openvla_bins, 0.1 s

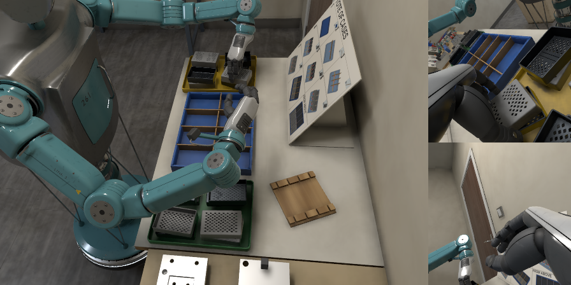R 52 -124 866, -18 -57 80, 76 -60 -26, 16, tips 15 32 125, 21 62 126, 5 62 125. L 79 -248 1209, 8 64 76, 37 -73 57, 48, tips 15 -4 125, 15 -90 125, 6 -44 74. Base. Camera 826, -8 -64 -76

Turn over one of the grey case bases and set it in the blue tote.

131 125 123 139 125 136 43 128 128 128 128 128 128 128 128 128 128 128 128 128 128 128 128 128 128 128 128 128 128 128 128 128 128 128 128
